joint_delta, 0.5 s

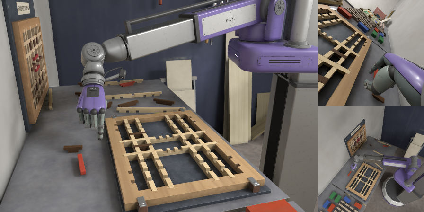R joints -33 79 229 39 -68 -80, 601 487 863, 0 2 -100, -19 98 2, 6, tips 15 29 122, 15 66 123, 6 35 83, -8 30 73, -18 32 66. Torso joints 700. Base. Camera 399 1187 1202, 5 -94 -34, -100 -5 0

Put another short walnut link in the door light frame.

R528498570486496498499t500500500i500500500m500501504r499501504l500501503
